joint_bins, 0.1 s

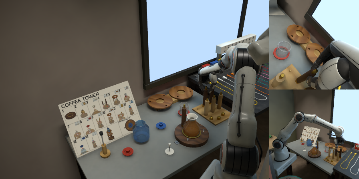R joints 65 34 81 23 65 -104, 450 -542 141, 0 0 -100, 100 0 0, 7, tips 22 45 176, 22 85 178, 9 62 101, -14 57 90, -30 56 81. Torso joints 396. Base. Camera -84 663 935, 59 -62 -52, -75 -66 -7

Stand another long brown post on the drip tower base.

128 128 128 128 128 128 0 128 129 128 128 127 128 128 128 127 128 128 127 128 128 128 128 128 128 128
